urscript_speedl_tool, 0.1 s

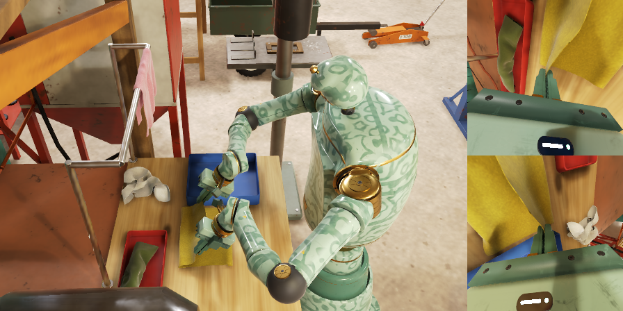R -111 1155 1071, -55 83 0, -83 -55 -1, 2. L -107 1156 865, -56 83 0, 83 56 1, 2. Base. Camera 1235, 0 66 75, 100 0 0

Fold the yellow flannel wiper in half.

speedl(in_tool([0.001, -0.079, 0.006, -0.18, 0.00, 0.00]), a=5) # right
rq_move(255) # right
speedl(in_tool([0.003, 0.077, 0.005, 0.24, 0.01, 0.00]), a=5) # left
rq_move(255) # left
set_base([0.000, 0.000, 0.00])
